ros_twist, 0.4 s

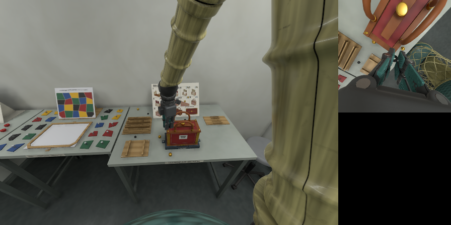R 588 -142 213, 1 0 -100, -99 -17 -1, 12. Base. Camera 134 -24 648, 78 -21 -59, -26 -97 0

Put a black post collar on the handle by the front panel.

twist: {linear: {x: 0.001, y: -0.005, z: -0.003}, angular: {x: -0.01, y: 0.01, z: 0.00}}
gripper: {position: 0.000}
cmd_vel: {linear: {x: 0.000, y: 0.000}, angular: {z: 0.000}}
